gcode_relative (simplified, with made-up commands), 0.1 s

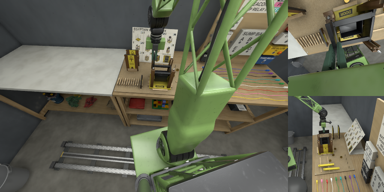R 575 -38 206, 0 0 -100, -32 -95 0, 8. Camera 11 176 599, 57 -15 -81, -25 -97 0

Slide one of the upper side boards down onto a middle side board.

G91 G1 X0.2 Y0.0 Z-3.8 A0.0 B0.0 C0.0 S0.0
